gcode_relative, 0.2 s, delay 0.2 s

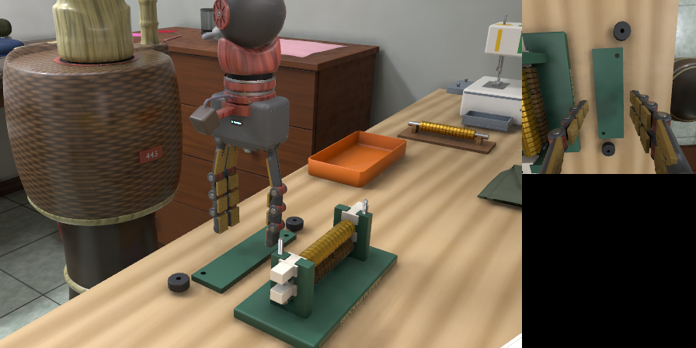R 636 -162 55, -1 0 -100, -100 -9 1, 66. Camera 1055 -620 383, -61 70 -38, 75 66 1

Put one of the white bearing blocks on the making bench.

G91 G1 X20.0 Y21.8 Z22.6 A0.0 B0.0 C0.0 S30.2
